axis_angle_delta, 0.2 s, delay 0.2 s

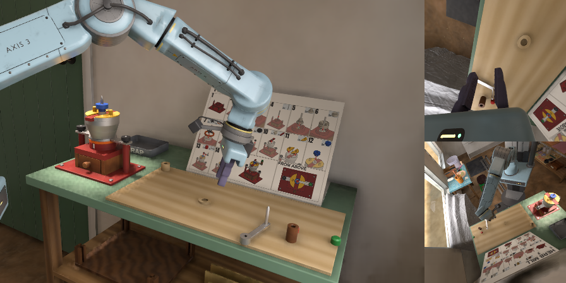R 658 65 121, -25 6 -97, 22 98 0, 32. Base. Camera 410 -625 429, 29 91 -30, 96 -28 7

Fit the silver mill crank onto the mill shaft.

position: 4.9 -7.1 -4.7; rotation: -0.03 0.00 1.00 12.1; gripper: 3.1
base: 0.0 0.0 0.0
